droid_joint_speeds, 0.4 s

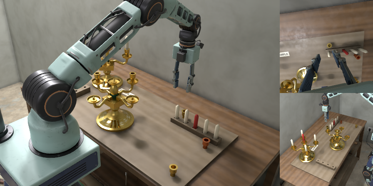R joints 7 56 19 64 -17 64 3, 662 34 983, -2 0 -100, 15 -99 -1, 50. Torso joints 440. Base. Camera -275 -615 1613, 62 60 -51, 70 -71 1

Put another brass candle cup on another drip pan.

[0.00, 0.33, -0.12, -0.10, 0.03, -0.26, 0.20, 0.63, 0.000, 0.000, 0.000, 0.000]
